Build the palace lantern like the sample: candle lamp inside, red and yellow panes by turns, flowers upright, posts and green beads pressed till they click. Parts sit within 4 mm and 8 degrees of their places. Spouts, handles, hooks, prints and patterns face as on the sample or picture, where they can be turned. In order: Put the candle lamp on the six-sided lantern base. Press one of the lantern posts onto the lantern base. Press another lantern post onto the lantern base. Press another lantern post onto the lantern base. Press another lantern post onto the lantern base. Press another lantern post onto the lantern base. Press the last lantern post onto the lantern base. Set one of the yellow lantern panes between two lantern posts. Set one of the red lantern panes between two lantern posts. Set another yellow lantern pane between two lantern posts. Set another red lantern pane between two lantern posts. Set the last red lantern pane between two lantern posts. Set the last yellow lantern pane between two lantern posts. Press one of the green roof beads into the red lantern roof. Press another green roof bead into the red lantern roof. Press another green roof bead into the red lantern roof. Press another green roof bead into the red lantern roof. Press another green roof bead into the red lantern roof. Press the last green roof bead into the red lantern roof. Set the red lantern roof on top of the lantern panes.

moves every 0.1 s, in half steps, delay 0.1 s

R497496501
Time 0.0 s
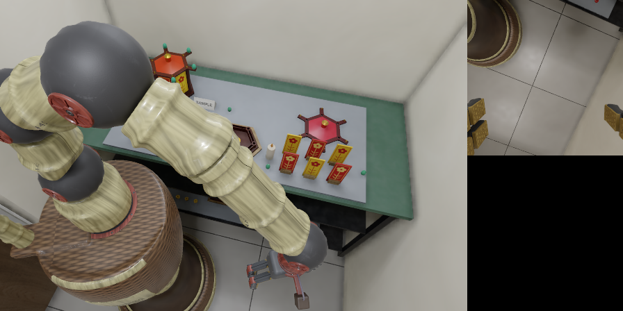C557 R534696289500600500598500520132e464553313

R497480501
R497454501
R497436503
R497434503
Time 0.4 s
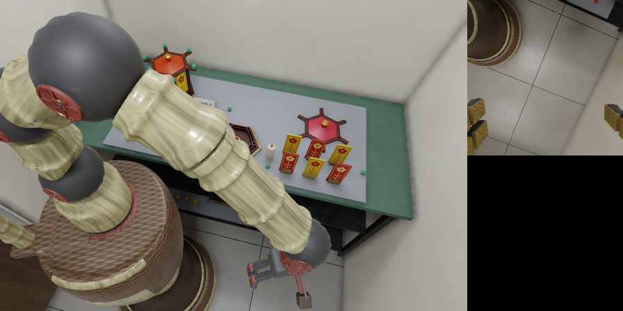C557 R534688289500600500598500520132e460549315

R497452501
R499478502
hold
hold
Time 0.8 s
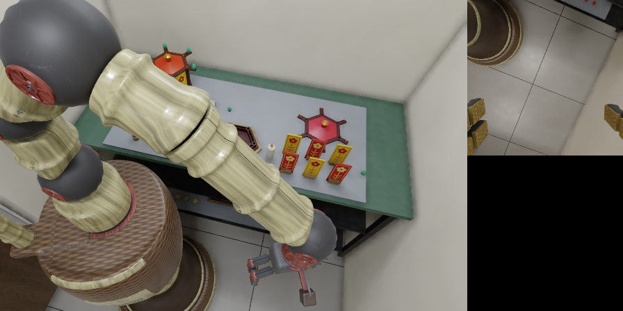C557 R534683289500600500598500520132e458547316

hold
hold
hold
hold
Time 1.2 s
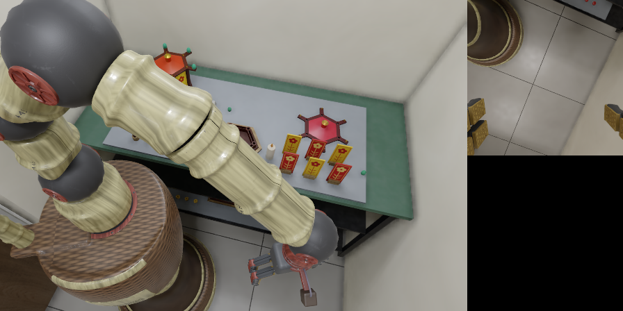C557 R534683289500600500598500520132e457547316

R497496501
R495494502
hold
hold
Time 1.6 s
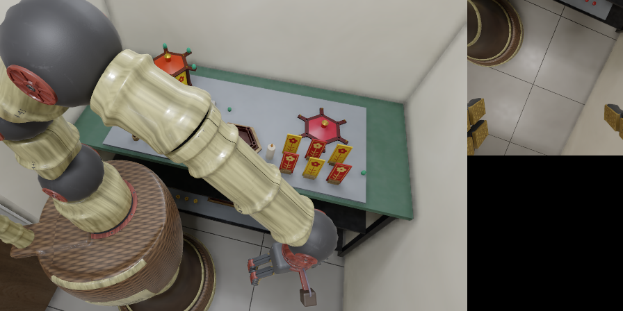C557 R534682289500600500598500520132e457547316

hold
hold
B500499500
B498495500
B495488500
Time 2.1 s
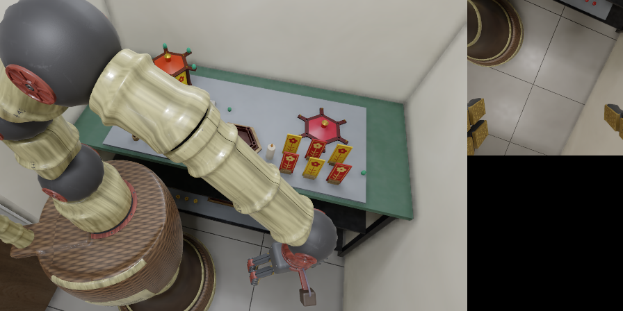C557 R534682290500600500598500520132e458547316

B492482500
B490476500
B488471500
B486467500
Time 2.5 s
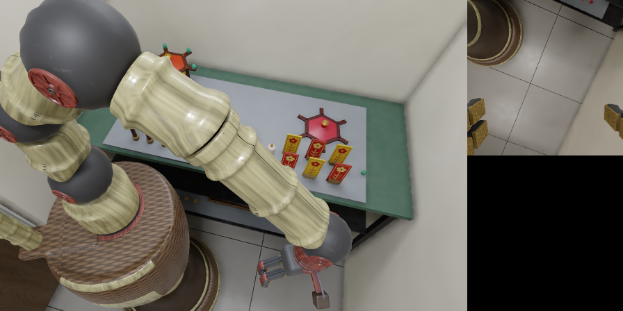C557 R545682287500600500598500520132e469547314

B485463500
B484461500
B484461500
B484461500
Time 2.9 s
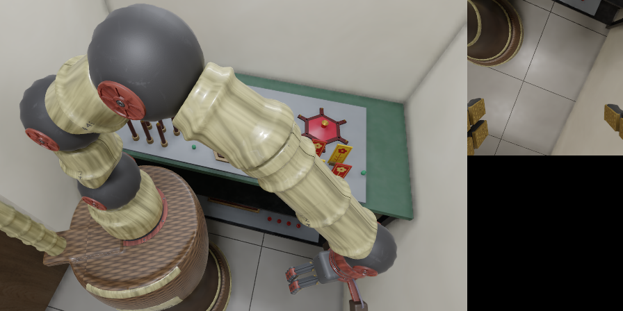C557 R563682284500600500598500520132e486547310

B484462499
B485464499
B487468500
B489472500
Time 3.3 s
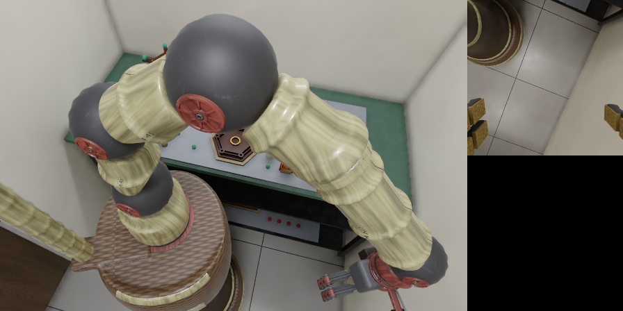C557 R577682281500600500598500520132e502547307

B491478500
B493484500
B496490500
hold
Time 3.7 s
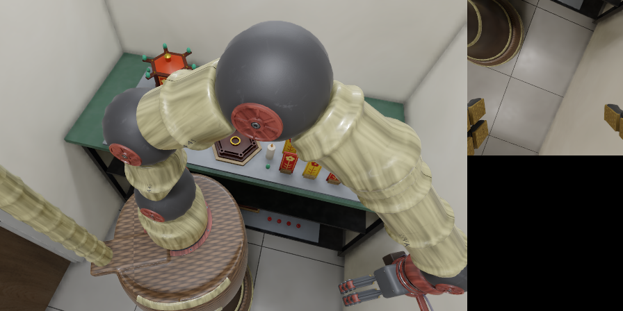C557 R587682279500600500598500520132e510546305

hold
R495498507500500500460
R487502531500502500460
R476508562500504500460
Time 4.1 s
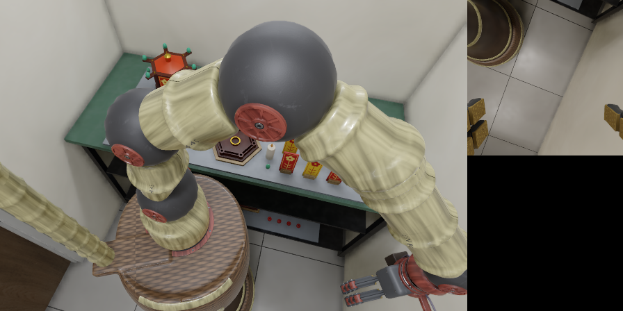C557 R586682280500600500598500519132e510546306

R466512586498504499500
R459512598500504500500
R458512599502506501460
R459512598502506501460
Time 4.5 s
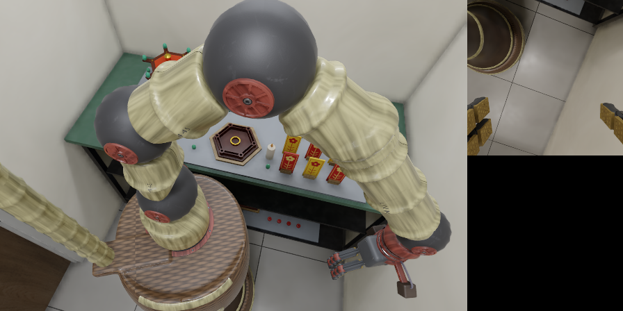C557 R579685299500600499599500516117e504544314

R459514598502504501460
R459514598502504501460
R459512598503506499460
R458512599503506499464
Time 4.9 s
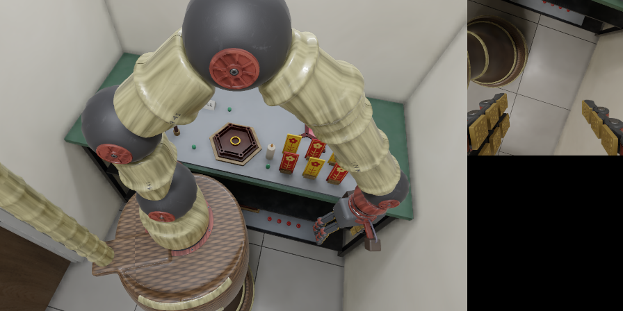C557 R571689320500600499599500512081e499543321

R458514599502506501500
R459514598
R461514597504504502500
R459512598504506500500
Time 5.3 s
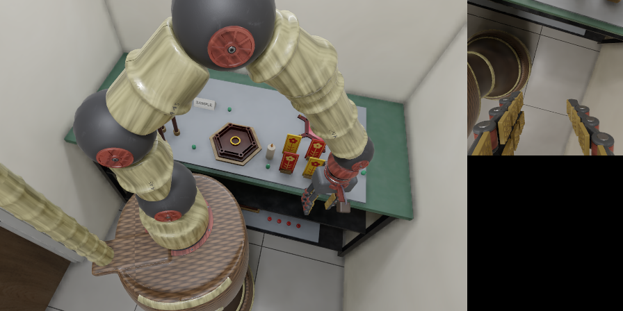C557 R562693342500600498600500508050e497543329

R457514597503506499500
R459512598502506501500
R460512596504506502500
R461514597504506502500
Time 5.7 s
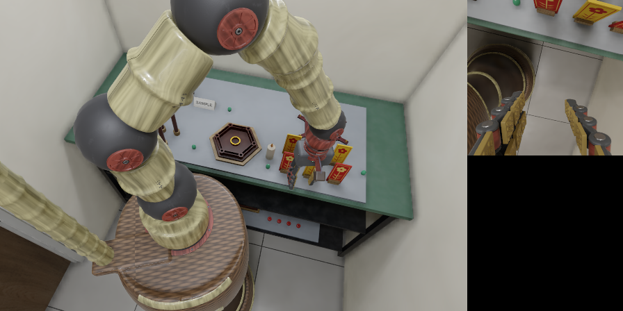C557 R554696364501600498600500503050e497545337

R460516596504506502500
R461516597
R461520597502504501500
R460524594502506501500
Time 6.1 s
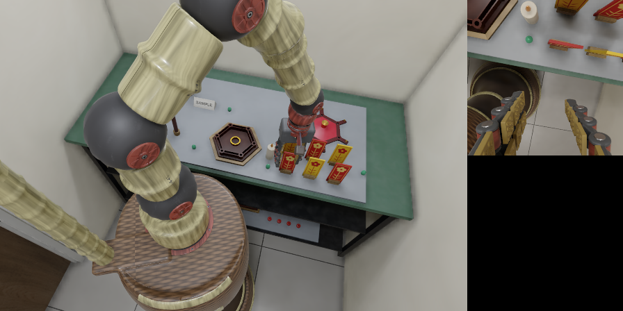C557 R544701388500600498600500499050e498548348

R461532592504506500500
R463540587504506500500
R472550566502506501500
R481552546
